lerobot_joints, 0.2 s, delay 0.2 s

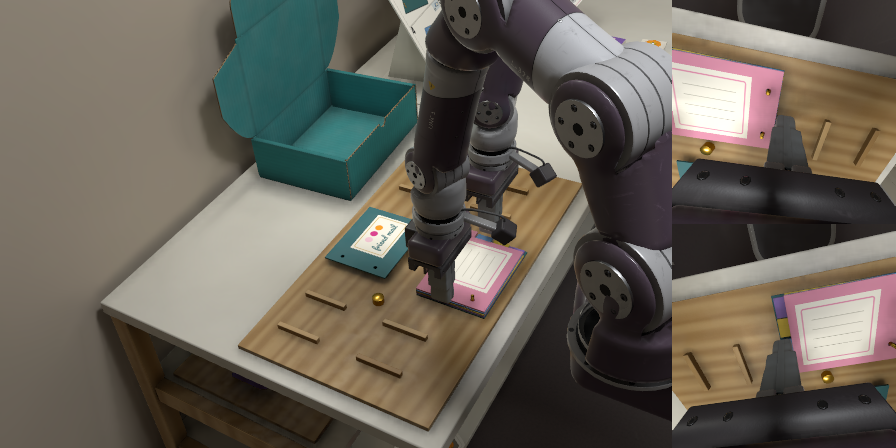R joints -18 22 33 113 1 12 17, 349 -92 48, 0 1 -100, -1 100 1, 0. L joints -22 19 38 108 0 15 23, 347 70 48, 0 0 -100, -1 100 0, 0. Torso joints 694. Base. Camera -53 789 862, 48 -61 -63, -83 -54 -11
{"right_j1.pos": -18.4, "right_j2.pos": 21.8, "right_j3.pos": 32.7, "right_j4.pos": 112.7, "right_j5.pos": 1.1, "right_j6.pos": 12.3, "right_j7.pos": 16.8, "right_grip.pos": 0, "left_j1.pos": -22.5, "left_j2.pos": 19.2, "left_j3.pos": 37.9, "left_j4.pos": 107.7, "left_j5.pos": 0.2, "left_j6.pos": 15.0, "left_j7.pos": 23.0, "left_grip.pos": 0, "t1.pos": 693.7, "forward.pos": 0.0, "left.pos": 0.0, "turn_left.pos": 0.0}

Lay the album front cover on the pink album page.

{"right_j1.pos": -15.3, "right_j2.pos": 29.4, "right_j3.pos": 27.6, "right_j4.pos": 100.7, "right_j5.pos": 0.7, "right_j6.pos": 22.1, "right_j7.pos": 14.1, "right_grip.pos": 0, "left_j1.pos": -18.4, "left_j2.pos": 27.8, "left_j3.pos": 31.3, "left_j4.pos": 96.9, "left_j5.pos": 0.2, "left_j6.pos": 23.8, "left_j7.pos": 19.0, "left_grip.pos": 0, "t1.pos": 693.3, "forward.pos": 0.1, "left.pos": 0.1, "turn_left.pos": 0.0}
